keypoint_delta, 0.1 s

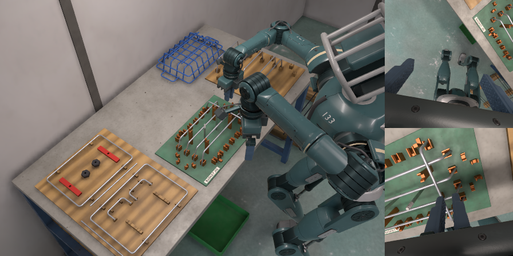R 122 1143 1128, -4 100 -3, 71 5 70, 13. L 135 861 676, 0 100 0, 3 0 100, 110. Base. Camera 1290, -2 77 64, 100 3 0

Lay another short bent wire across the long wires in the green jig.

R521490522497500506504500497 L500500500 B500500500
